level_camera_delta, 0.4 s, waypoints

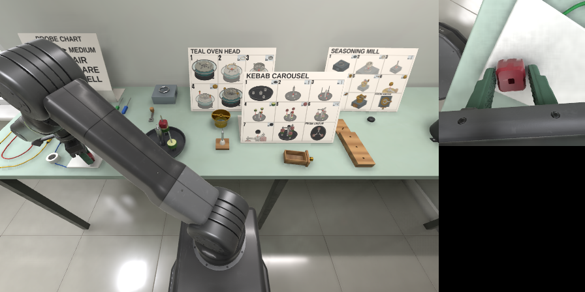R -532 615 454, 0 100 0, -55 0 83, 41. Base. Head 0 50. Camera 1506, 0 77 64, 100 0 0

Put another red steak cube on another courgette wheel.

R500501500500500500486 B500500500
